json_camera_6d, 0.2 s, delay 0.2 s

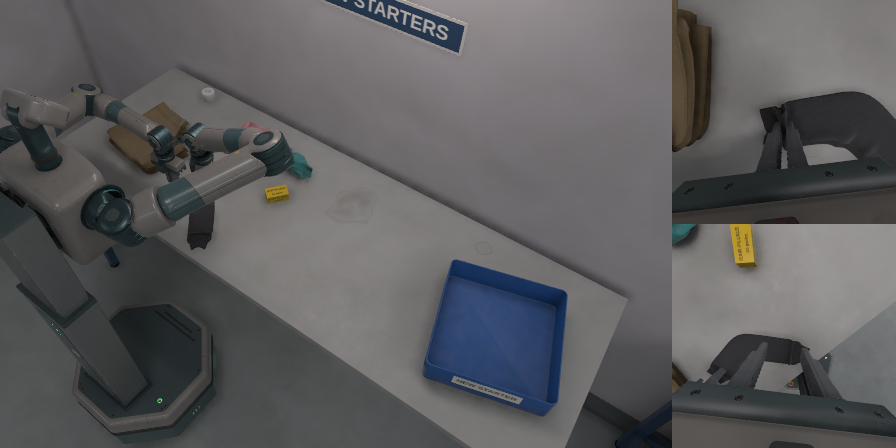R -429 -104 1837, -2 63 78, 8 78 -62, 60. L -624 -142 2083, -2 62 78, 87 40 -30, 9. Base. Camera 1565, 2 -63 -78
{"right": {"position": [-0.429, -0.104, 1.837], "rotation": [0.996, -0.051, 0.070, 0.083, 0.777, -0.624], "gripper": 0.060}, "left": {"position": [-0.624, -0.142, 2.083], "rotation": [0.500, -0.672, 0.546, 0.866, 0.402, -0.299], "gripper": 0.009}, "base": [0.000, 0.000, 0.000]}

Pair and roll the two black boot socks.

{"right": {"position": [-0.428, -0.104, 1.838], "rotation": [0.996, -0.051, 0.069, 0.083, 0.777, -0.624], "gripper": 0.060}, "left": {"position": [-0.621, -0.143, 2.080], "rotation": [0.496, -0.673, 0.548, 0.868, 0.398, -0.297], "gripper": 0.008}, "base": [0.000, 0.000, 0.000]}
